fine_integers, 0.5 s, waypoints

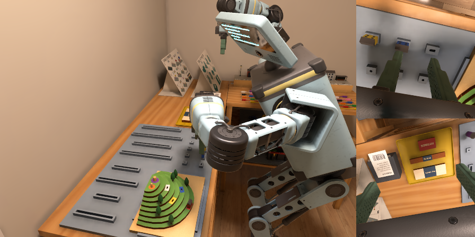R 352 -251 395, 0 0 -100, 0 100 0, 110. L 387 212 82, 0 0 -100, 2 100 0, 37. Base. Camera 288 1016 635, 21 -86 -46, -97 -23 -2
35180,-25117,39505,-6,-31410,-1,11000,38694,21171,8229,248,31384,16,3720,0,0,0

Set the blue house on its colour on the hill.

35158,-25112,39504,-6,-31410,-9,11000,38797,18849,6271,-46,31380,11,3720,8,8,0
